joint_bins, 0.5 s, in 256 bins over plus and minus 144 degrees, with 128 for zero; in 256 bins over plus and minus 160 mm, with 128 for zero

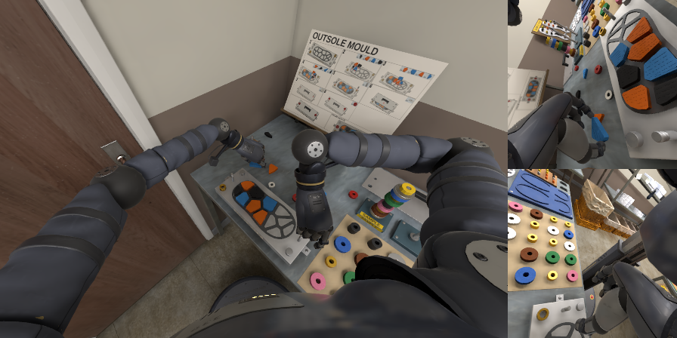R joints 66 57 -76 134 113 -100 -95, 243 -202 173, 0 0 -100, -100 7 0, 49, tips 15 3 125, 15 91 125, 7 43 74, -10 40 66, -22 39 59. L joints 70 0 -85 50 111 -58 -100, 569 -140 74, 29 -24 -93, 63 78 -1, 29, tips 15 -16 124, 15 -78 125, 6 -44 68, -10 -41 60, -21 -40 55. Torso joints 726. Base. Head -14 52. Camera 123 -18 630, 60 -15 -79, -25 -97 0

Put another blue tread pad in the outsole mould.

128 128 128 128 128 128 128 132 128 128 128 128 128 128 128 128 128 128 128 128 128 128 128 128 124 127 126 132 108 105 38 128 128 128 128 128 128 128 127 126 128 127 126 128 127 126 128 128 128 128 128 128
